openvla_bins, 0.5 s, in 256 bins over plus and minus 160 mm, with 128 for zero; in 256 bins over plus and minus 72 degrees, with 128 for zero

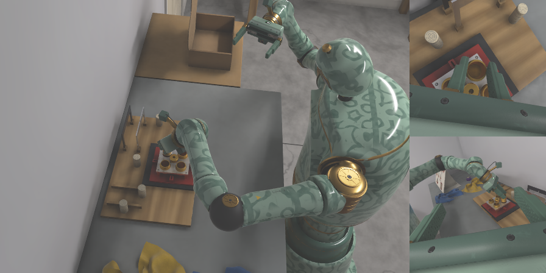R 153 -290 1465, -53 69 -49, -85 -42 32, 110. L -123 24 1468, -42 17 89, 77 -46 45, 30. Camera 1234, 6 -65 -75

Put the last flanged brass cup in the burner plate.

128 128 128 128 128 128 255 128 135 136 128 127 128 2
